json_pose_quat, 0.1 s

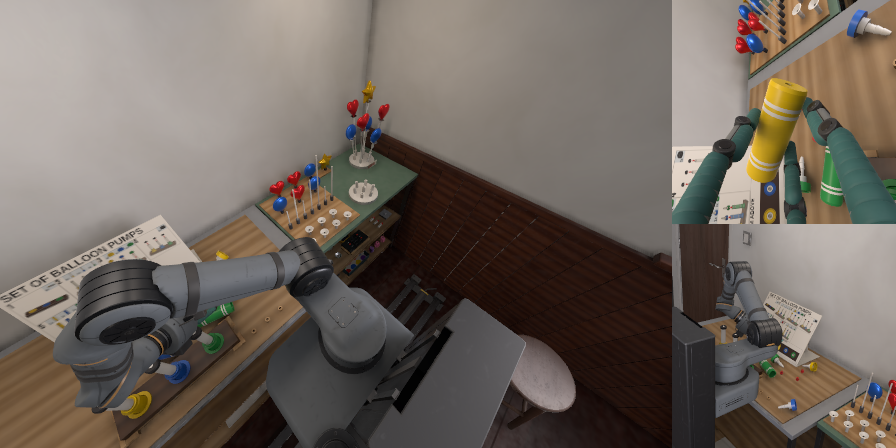R 455 185 194, 51 -65 -56, -85 -49 -21, 59. Base. Camera -6 116 849, 45 -44 -78, -70 -71 0
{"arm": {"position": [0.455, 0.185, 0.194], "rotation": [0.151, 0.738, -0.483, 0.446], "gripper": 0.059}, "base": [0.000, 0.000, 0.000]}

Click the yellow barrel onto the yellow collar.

{"arm": {"position": [0.452, 0.227, 0.211], "rotation": [0.168, 0.762, -0.360, 0.511], "gripper": 0.050}}
